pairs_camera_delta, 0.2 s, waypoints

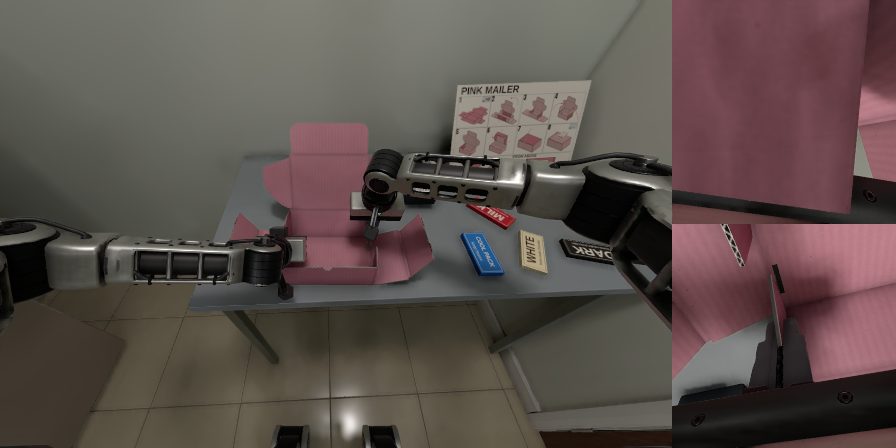R 87 7 597, 1 47 88, -100 -1 2, 2. L -118 40 594, 1 -12 99, -100 0 1, 13. Base. Head 0 49. Camera 514, 0 -66 -75

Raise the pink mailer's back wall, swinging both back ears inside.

R: position x=+0 y=+9 z=-2 rotation rx=+7.9 ry=+0.0 rz=+0.0 grip=-2 | L: position x=-3 y=+10 z=+6 rotation rx=+1.5 ry=-0.2 rz=+0.1 | base forward=+0 left=+0 turn_left=+0.0
